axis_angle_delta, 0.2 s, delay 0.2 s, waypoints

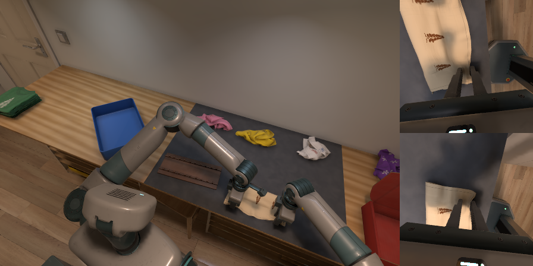R 476 -370 913, 0 0 -100, -99 -14 0, 23. L 441 -183 913, 0 1 -100, -99 -14 -1, 23. Base. Camera -1 -242 1820, 59 33 -74, 52 -85 3

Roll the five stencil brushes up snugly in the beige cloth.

right position: 0.9 0.1 -0.2; rotation: 0.84 0.46 0.27 0.5; gripper: 1.0
left position: 0.6 0.1 -0.2; rotation: -0.50 0.86 -0.04 0.3; gripper: 1.0
